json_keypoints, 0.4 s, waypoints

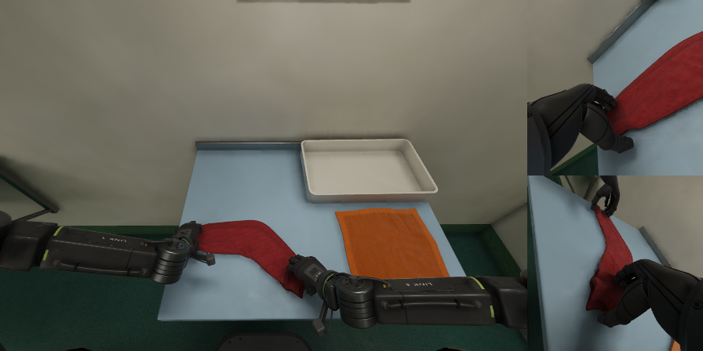R 291 -96 22, 5 4 -100, 78 62 7, 56, tips 12 5 104, 18 74 105, 3 74 105, -10 74 102, -23 75 92. L 394 193 22, 6 1 -100, -99 -10 -6, 59, tips 13 -3 104, 18 -76 105, 3 -75 105, -11 -75 103, -22 -75 92. Base. Head 0 52. Camera 128 0 675, 62 0 -78, 0 -100 0
{"right": {"points": [284.7, -101.1, 141.2, 261.3, -119.6, 18.9, 320.9, -72.6, 24.1], "thumb": [12.5, 5.0, 104.4], "index": [17.7, 73.8, 105.2], "middle": [2.9, 73.6, 105.2], "ring": [-10.5, 74.3, 102.2], "little": [-23.2, 75.0, 91.7]}, "left": {"points": [387.1, 192.3, 141.7, 354.6, 188.9, 19.6, 433.4, 197.0, 24.2], "thumb": [12.9, -3.4, 104.0], "index": [17.7, -75.7, 105.3], "middle": [3.3, -74.9, 105.1], "ring": [-10.7, -75.3, 102.6], "little": [-22.4, -74.7, 91.7]}, "base": [0.0, 0.0, 0.000], "head": [0.000, 0.899]}

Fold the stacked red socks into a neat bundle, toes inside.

{"right": {"points": [285.4, -102.4, 141.8, 262.1, -120.6, 19.4, 322.0, -73.4, 24.8], "thumb": [12.5, 5.1, 103.9], "index": [17.7, 74.3, 105.2], "middle": [2.9, 73.7, 105.1], "ring": [-10.4, 74.4, 102.2], "little": [-23.3, 76.3, 91.7]}, "left": {"points": [378.3, 191.5, 144.5, 345.6, 188.3, 22.4, 424.9, 196.3, 27.0], "thumb": [13.0, -3.1, 104.0], "index": [17.7, -75.8, 105.2], "middle": [3.2, -75.1, 105.1], "ring": [-10.7, -75.5, 102.6], "little": [-22.9, -77.5, 90.4]}, "base": [-0.2, 0.1, 0.000], "head": [-0.002, 0.899]}
